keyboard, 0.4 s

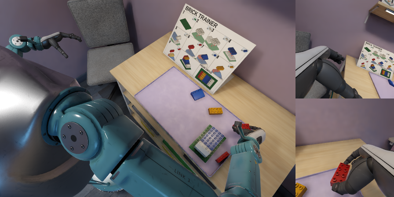R 391 673 197, -1 80 60, 100 1 1, 37, tips 15 11 124, 15 83 125, 6 44 65. L -410 528 585, 85 41 -33, -39 8 -92, 96, tips 15 12 123, 21 -106 124, 4 -106 125. Base. Camera 748, -5 88 47, 100 5 0

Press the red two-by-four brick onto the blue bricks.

R> a36 r23 s8 e16 x15 thumb -1 -2 1 index 0 3 2 middle 0 1 -2
